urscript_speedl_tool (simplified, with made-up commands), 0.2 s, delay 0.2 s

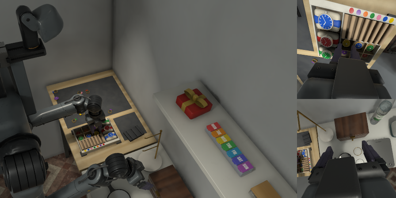R 88 1099 600, 52 81 27, 46 0 -89, 94. L -157 1337 999, 0 100 0, -89 0 -46, 30. Base. Camera 1382, 7 73 68, 100 -10 0

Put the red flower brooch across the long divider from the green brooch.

right: speedl(in_tool([0.000, 0.000, 0.000, 0.00, 0.00, 0.00]), a=5)
right: rq_move(0)
left: speedl(in_tool([-0.192, -0.063, -0.023, 0.00, 0.00, -0.84]), a=5)
left: rq_move(152)
set_base([0.000, 0.000, 0.00])
